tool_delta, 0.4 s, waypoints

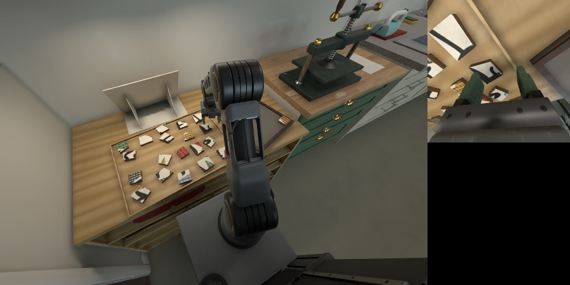R -12 601 579, 0 100 0, 99 0 10, 65. Base. Head -27 54. Camera 666, 0 81 59, 100 0 0

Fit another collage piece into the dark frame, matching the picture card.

R504352499500500460500 B500500500
